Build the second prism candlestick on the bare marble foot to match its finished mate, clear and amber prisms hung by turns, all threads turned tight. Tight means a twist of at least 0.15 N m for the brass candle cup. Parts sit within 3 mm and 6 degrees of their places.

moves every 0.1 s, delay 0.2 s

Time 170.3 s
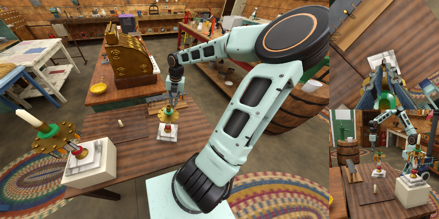C548 R513625373500600500598500480012e559519307

R497501492
R498502495
R498502498
R499502500
R500502500500500500510
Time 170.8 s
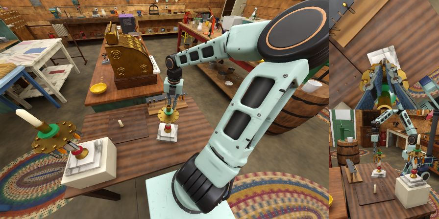C548 R511625369500600500598500480012e558518305

R500501500500500500506
hold
hold
R501499500
R500493500
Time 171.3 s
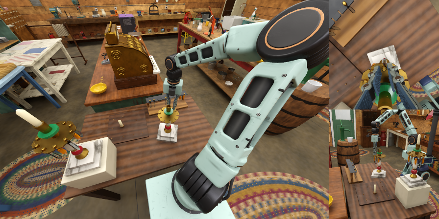C548 R510626369500600500598500480018e558518306

R500486502
R502485510e502502501
R505488520e504508510
R508496533500501500500e504514522
R510503543500501500503e503521531
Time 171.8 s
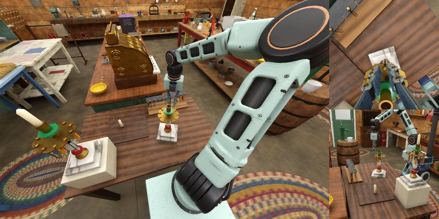C548 R512619376500600500598500480018e558519306

R511509547500501500500e501525535
R511512547e499527534
R511515546501501500500e497528533
R511517545e495529531
R511519545501501499500e493531531
